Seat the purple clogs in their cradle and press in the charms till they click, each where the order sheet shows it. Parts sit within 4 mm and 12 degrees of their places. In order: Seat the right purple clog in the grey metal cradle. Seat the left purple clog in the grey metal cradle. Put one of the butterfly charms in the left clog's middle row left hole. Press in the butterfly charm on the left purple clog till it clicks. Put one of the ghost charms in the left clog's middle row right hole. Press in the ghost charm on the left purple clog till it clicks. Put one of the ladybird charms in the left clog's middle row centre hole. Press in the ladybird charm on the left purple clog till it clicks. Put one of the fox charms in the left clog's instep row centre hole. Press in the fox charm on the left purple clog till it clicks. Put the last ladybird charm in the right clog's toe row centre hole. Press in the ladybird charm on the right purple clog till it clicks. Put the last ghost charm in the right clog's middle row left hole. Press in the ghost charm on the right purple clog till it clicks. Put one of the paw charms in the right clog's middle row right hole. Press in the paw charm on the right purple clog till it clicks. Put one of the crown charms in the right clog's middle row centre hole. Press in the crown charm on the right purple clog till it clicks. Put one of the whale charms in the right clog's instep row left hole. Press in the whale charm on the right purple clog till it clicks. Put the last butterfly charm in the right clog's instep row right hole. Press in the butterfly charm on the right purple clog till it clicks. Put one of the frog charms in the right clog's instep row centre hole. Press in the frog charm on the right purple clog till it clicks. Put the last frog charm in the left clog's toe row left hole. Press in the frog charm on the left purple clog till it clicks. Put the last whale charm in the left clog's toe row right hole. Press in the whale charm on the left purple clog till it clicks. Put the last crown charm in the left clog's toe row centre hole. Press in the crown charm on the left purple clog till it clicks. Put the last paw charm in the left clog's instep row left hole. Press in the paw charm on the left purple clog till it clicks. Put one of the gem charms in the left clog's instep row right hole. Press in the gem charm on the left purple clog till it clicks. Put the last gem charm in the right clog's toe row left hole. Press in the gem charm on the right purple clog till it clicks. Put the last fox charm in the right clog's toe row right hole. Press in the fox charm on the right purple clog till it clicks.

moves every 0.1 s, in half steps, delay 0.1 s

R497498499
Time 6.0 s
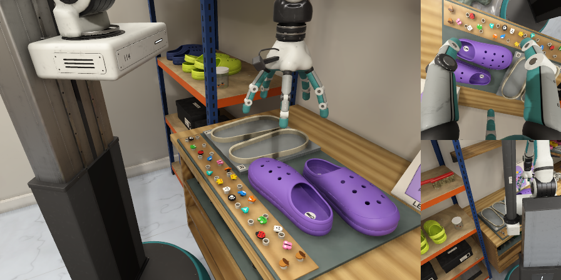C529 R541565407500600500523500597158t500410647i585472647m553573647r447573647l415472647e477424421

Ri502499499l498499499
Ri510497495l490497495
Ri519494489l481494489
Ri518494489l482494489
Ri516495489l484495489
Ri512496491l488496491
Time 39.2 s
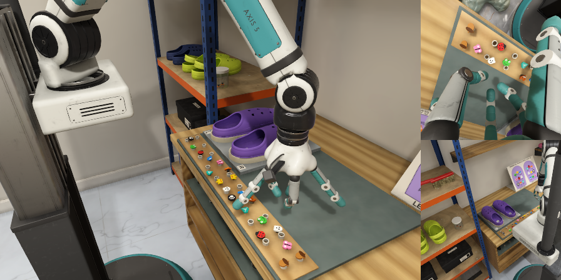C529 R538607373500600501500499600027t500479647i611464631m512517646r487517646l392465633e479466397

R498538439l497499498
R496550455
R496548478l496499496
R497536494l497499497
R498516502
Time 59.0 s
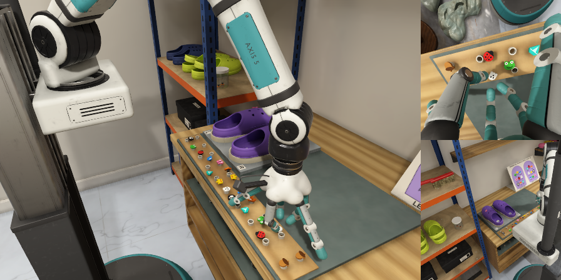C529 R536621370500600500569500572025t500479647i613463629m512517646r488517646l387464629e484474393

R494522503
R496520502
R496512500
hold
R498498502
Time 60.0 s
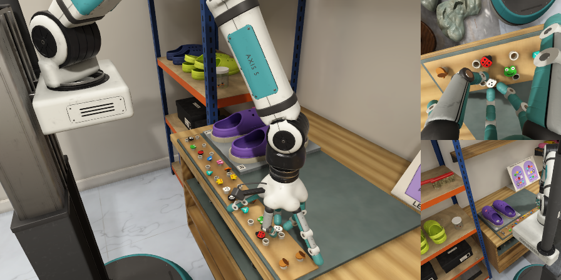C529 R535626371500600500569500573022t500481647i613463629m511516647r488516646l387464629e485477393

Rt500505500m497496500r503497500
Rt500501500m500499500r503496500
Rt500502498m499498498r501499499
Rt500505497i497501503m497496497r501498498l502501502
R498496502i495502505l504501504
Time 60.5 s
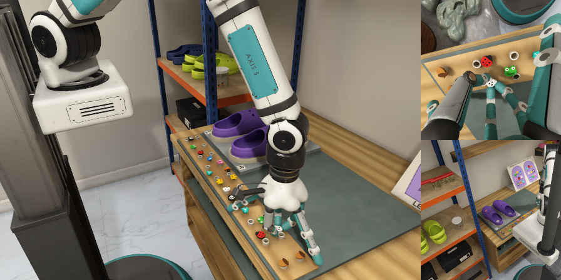C529 R535626371500600500569500573015t500484647i613463629m509513647r491513647l387464629e485477393

R498484502i494502505l505501505
R499468510500498500500i495502504r502498499l505501504
R502454538500496500500m498496498
R507448573500492500500i495502504l503501502
R510454602500488500500i494502504l504501503
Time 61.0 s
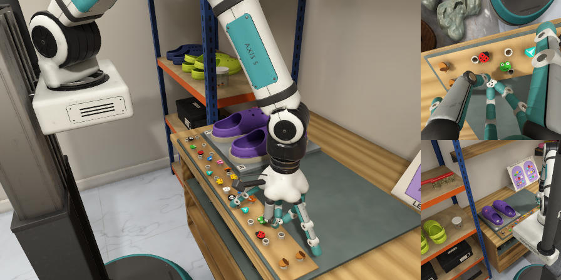C529 R536619376500600500567500574015t500486647i606466635m509513647r490513646l394465635e483470399

R510462616500484500500
R510468618500480500500l504502503
R510468618500478500500
R512468618502478500500
R512468618502476500500
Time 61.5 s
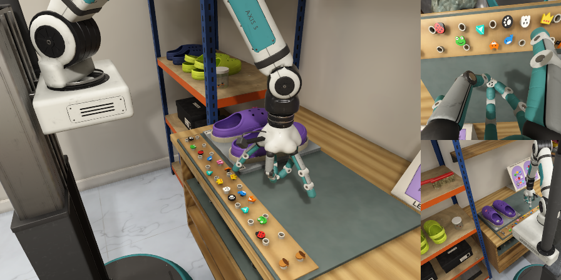C529 R539610404500600499555501583015t500486647i600468639m509513647r490513646l399467638e481463413

R512470616504476500500
R512470616508474503500
R513472614513474507500
R513472610521476510500
R513472608527476511500
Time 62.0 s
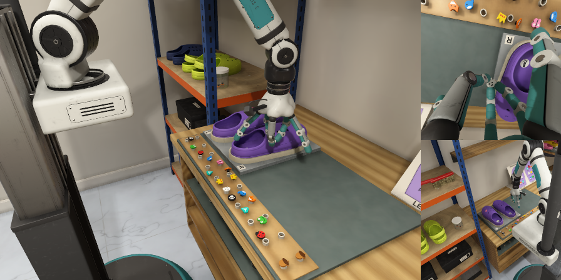C529 R542602436497600504534497594015t500486647i600468639m509513647r490513646l399468639e479461428

R513470608529476511500
R515470608529478511500
R515472610527480509500
R515474614523480506500
R513482614520482504500r503498498l501500501
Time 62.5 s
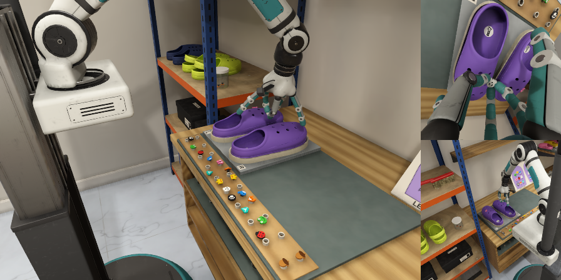C529 R546594471483595527513475596015t500486647i600468639m509513647r490513646l399468639e483467439

R508508599514486499500
R502534579508490499500
R497542546m498496498l499500499
R496534518502498498500
R498518502
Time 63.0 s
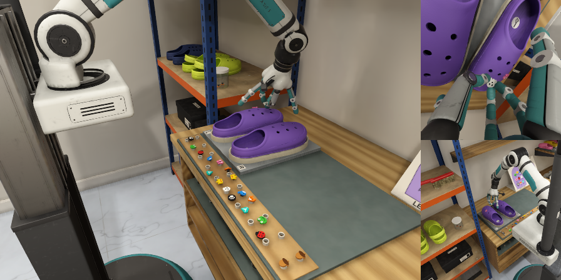C529 R547599492479592532504468595014t500485647i600468639m509513647r491513646l400468639e487475447

Rr502498499l501500500
hold
hold
hold
R498498496
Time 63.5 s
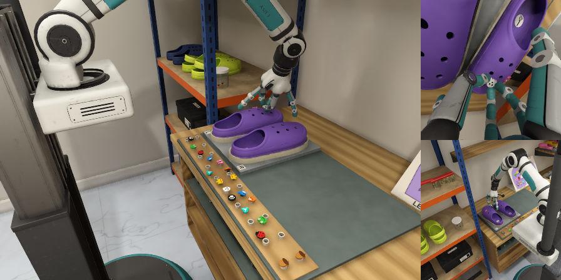C529 R547601492480592533503467594014t500485647i600468639m509513647r491513646l400468639e487475447

R499498494
hold
hold
hold
R496504500
R494510501502496500500
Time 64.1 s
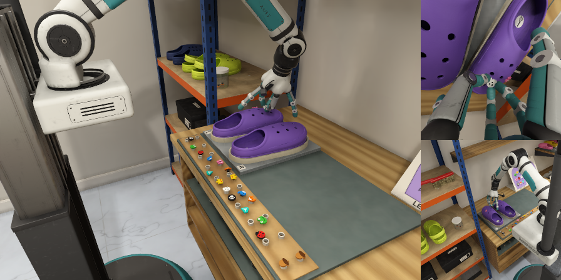C529 R547601492480592533503467594014t500485647i600468639m509513647r491513646l400468639e487475447

R492518503502494500500
R489522505502494500500
R491518505
R496510502
R498504500
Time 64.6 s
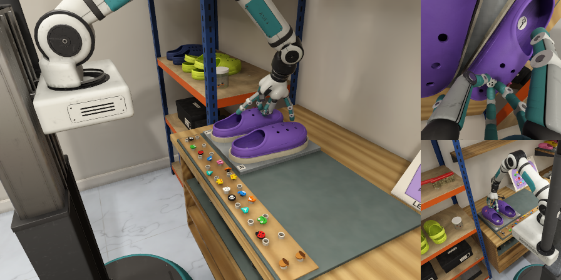C529 R546606493478592533500466594014t500485647i600468639m509513647r491513646l400468639e489478448

hold
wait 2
Rt500502499m499498499r501499499
Rt500499500m499500500r500499500
Rm500501500r500501500
Rm501501500r499501500
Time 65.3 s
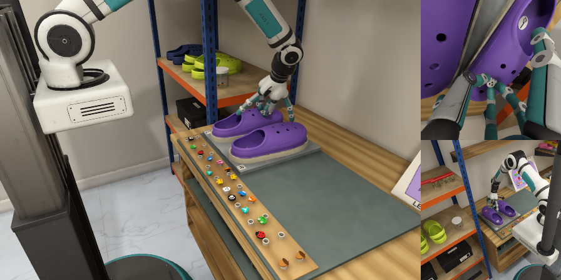C529 R546606494478592533500466594015t500485647i600468639m509513647r491513646l400468639e489478448

Rt500499500m501501500
Rm501501500r499502500
R498496498t500496500m502503500r498503500
Ri503499498l497499498
Ri508497495l492497494
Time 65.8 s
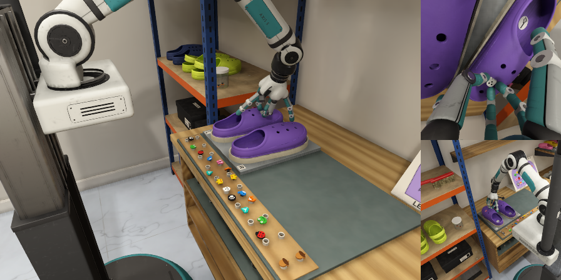C529 R545606493478592533500466594020t500482647i600468639m511515647r490515646l400468639e489478448

Ri509497493l491497493
Ri508497493l492497494
Ri505498495l494498496
Ri504499497l496499497
Rl498499498
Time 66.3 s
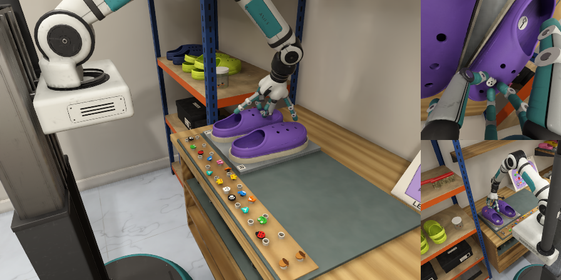C529 R545606493478592533500466594025t500480647i610464631m512517647r488517646l389464631e489478448

Ri501500499
Rl498499498
Rl497499497
R500492496
R502480496i502499498l498500498
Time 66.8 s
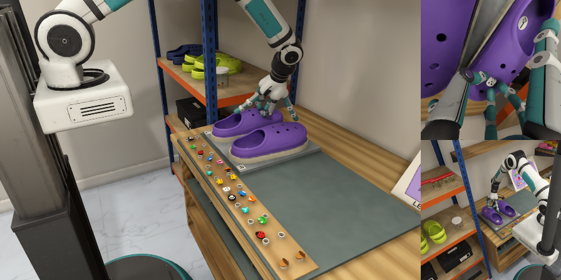C529 R545606493478592533500466594025t500480647i609465633m512517647r488517646l388463630e489478448

R502476504500500498500i502499498
R496482518500500496500
R494494519
R495504512i504499496l497499497
R495510506
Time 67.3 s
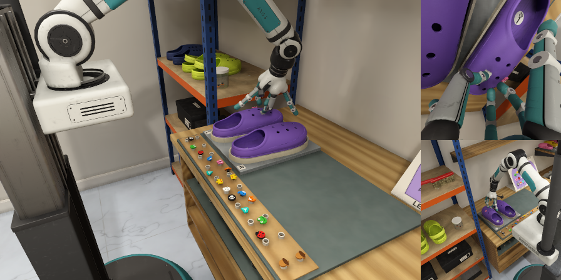C529 R545603497480592533499466594025t500480647i608465633m512517647r488517646l389464631e487476449

R494514503
R492518503t500499500
R491522507t500498501l498499498
R491520509t500496502i506498494
Rt500494503
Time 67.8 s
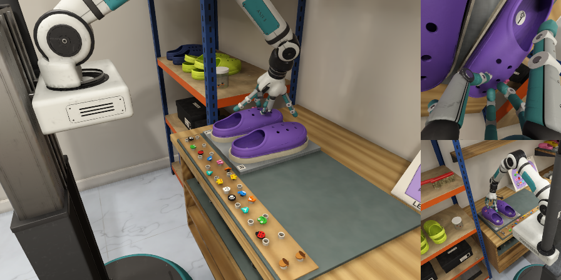C529 R545605496480593533499467594022t500484644i608465633m512517647r488517646l388464630e488477450

Rt500493504i504499496l500500499
Rt500492505i504499496
Rt500492505
R493508509t500489506i504499496m501501500r499501501
R493494507t500488506r499501500l498499498
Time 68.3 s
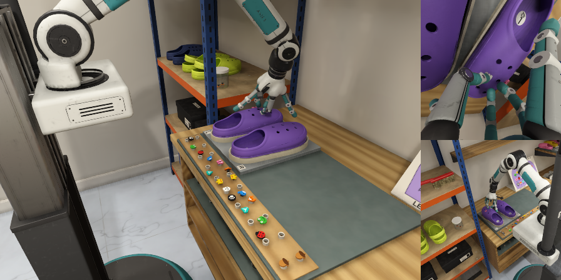C529 R545605497481593532499467594023t500483644i610465632m512517647r488517646l390464632e488477450

R492466501500506502500t500488505l498499498
R489428491496514504500t500491504
R473416473488524501500t500501499l496499496
R443440452478530496500t500506497
R421480446471534493500t500506497
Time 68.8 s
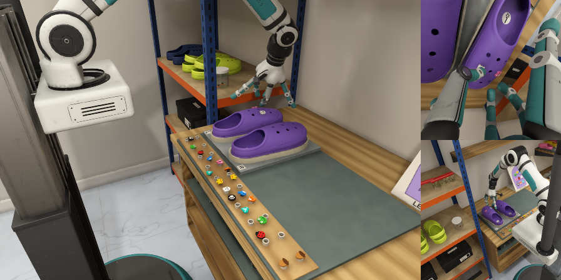C529 R542593495483594529509472595032t500471650i610465632m513518647r488518646l391464633e481467448

R415516447465536490500l498499498
R415540449463540488500
R415548447469542489500t500501500
R413550445481544492500l496499496
R409550443490544495500
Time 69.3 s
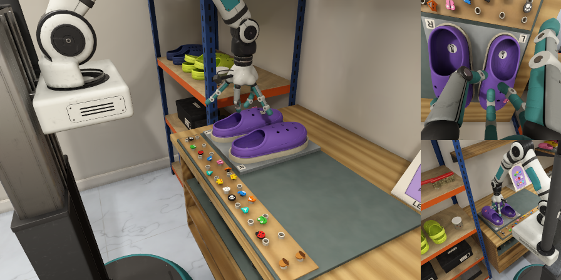C529 R518599479499600502545498589028t500477647i610465632m513518647r487518646l391464633e465454449

R410550441496542500500
R410552439500540500500l498499498
R411554441500536500500
R415554445500528502500
R436548457500516502500l496499496
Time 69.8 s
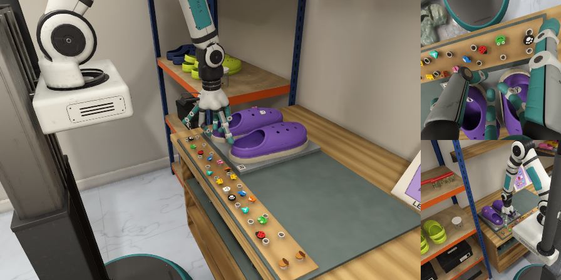C529 R497612465501600500573500569028t500478647i610465632m513518647r487518646l391464633e465453448

R462538474500508500500
R483524488500502500500
R494510495
hold
hold
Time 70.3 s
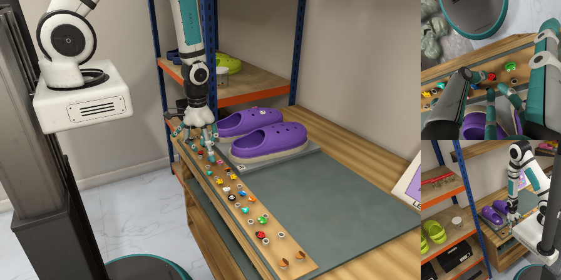C529 R487621459500600500578500563028t500478647i610465632m513518647r487518646l391465633e470458450

R496508500
R494518501
R496522502
R498520500
R498512500
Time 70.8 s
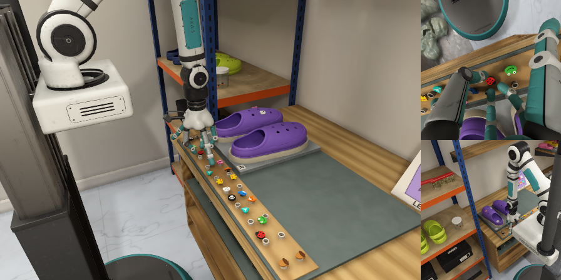C529 R486624459500600500578500563028t500478647i610465632m513518647r487518646l391465633e472461452

hold
R500500498
hold
R500498498500502500500t500502500i503499497m498498500r500499501
R498498498t500505500m497495500r502496501
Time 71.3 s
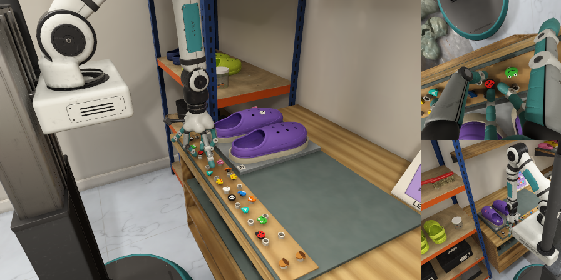C529 R486626460500600500578500562027t500478647i610465632m513517647r487518647l391465633e474462453

Rt500505500m497495500r503496500
Rt500505500m496495500r504495500
Rt500505500m497496499r504495499
Rt500503498i502499498m498497498r502497498l497499497
R500496498t500503497i500499500l499500499
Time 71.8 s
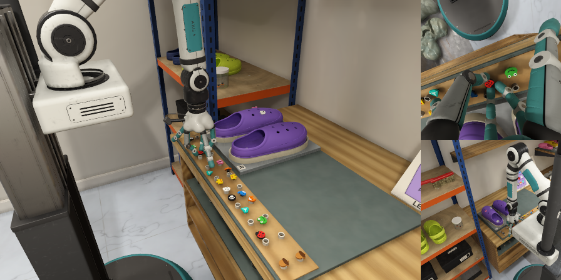C529 R486626460500600500578500562017t500483648i610465632m510513648r490514648l391465633e474462453

R502484498i499500501l501500500
R508468501i498501502l501500501
R533450511500506500500i498501502
R564440523500512500500i498501502l499500499
R589442533500520500500
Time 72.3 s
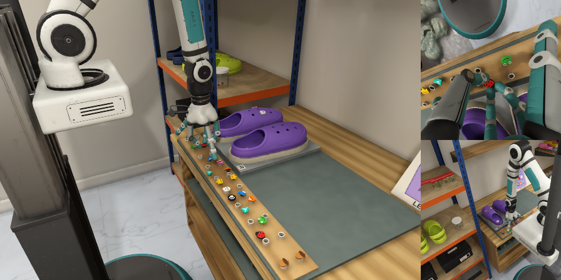C529 R492618462500600500580500560017t500483646i608465634m510513647r490514647l394465635e469458450

R601448538500526500500i498500501r502497498l501500500
R602452544500530500500m498498498l503501502
R597454552500534500500l505502503
R590454561498536504500i497501502l505502504
R586454569495534508500i495502503m498498499
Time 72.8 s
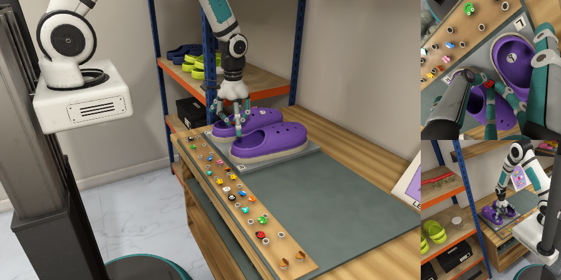C529 R518604474499600499593501536017t500483646i605465636m510512646r490514646l398467637e468456449

R581458577495532510500
R578460582495530510500
R572472580495526506500
R563486571498520502500
R538508544500510500500
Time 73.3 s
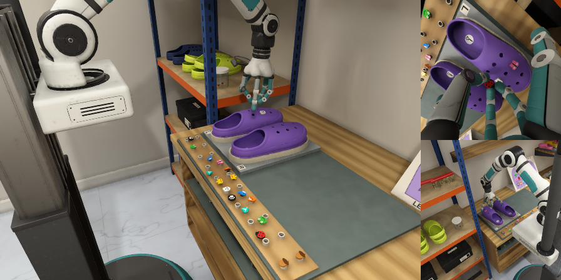C529 R539595496490599495599510509017t500483646i600467639m510513646r490514646l400468640e476467457

R515522516
R500518500
R498504498502500498500
hold
hold
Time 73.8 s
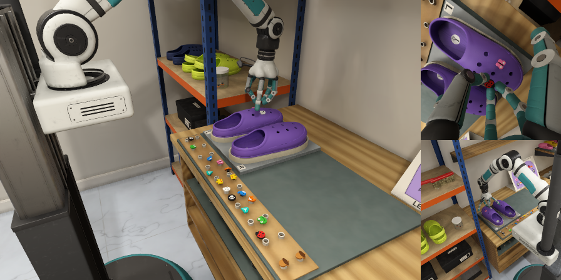C529 R542598500490599496599510506017t500483646i600467639m510513646r490514646l400468640e479473461

R498504500
R498512504500498500500
R497520508500496502500
R495526510500494502500
R496522504
